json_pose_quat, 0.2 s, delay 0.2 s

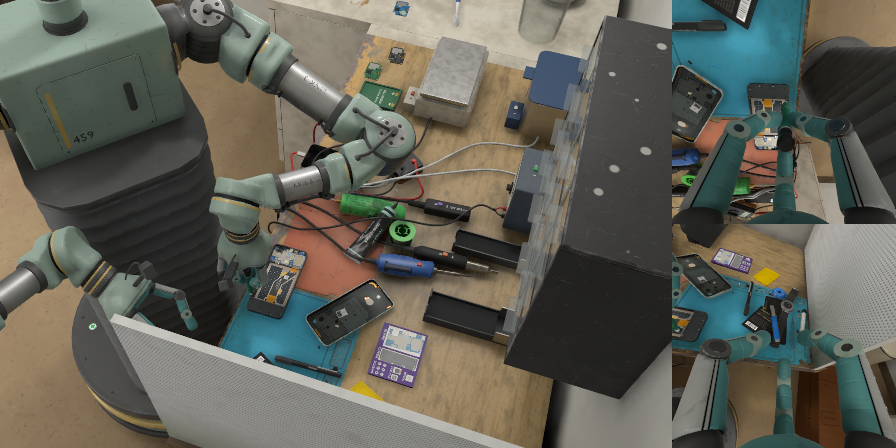R 411 -30 141, 71 50 -50, 49 -86 -15, 36, tips 0 -26 146, 23 13 147, -22 12 146. L 334 133 98, 0 0 -100, -26 -96 0, 6, tips 0 14 146, 10 -5 147, -8 -3 146. Base. Camera 1015 -79 1259, -50 29 -82, 48 87 1
{"right": {"position": [0.411, -0.030, 0.141], "rotation": [0.191, -0.846, -0.188, -0.461], "gripper": 0.036, "thumb": [0.000, -0.026, 0.146], "index": [0.023, 0.013, 0.147], "middle": [-0.022, 0.012, 0.146]}, "left": {"position": [0.334, 0.133, 0.098], "rotation": [0.001, -0.991, 0.133, 0.001], "gripper": 0.006, "thumb": [0.000, 0.014, 0.146], "index": [0.010, -0.005, 0.147], "middle": [-0.008, -0.003, 0.146]}, "base": [0.000, 0.000, 0.000]}

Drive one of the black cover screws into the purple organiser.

{"right": {"thumb": [0.000, -0.025, 0.146], "index": [0.022, 0.013, 0.146]}, "left": {"position": [0.332, 0.133, 0.097], "rotation": [0.000, -0.947, -0.321, 0.000], "gripper": 0.019, "thumb": [0.001, -0.016, 0.126], "index": [-0.014, 0.019, 0.124], "middle": [0.011, 0.014, 0.130]}}
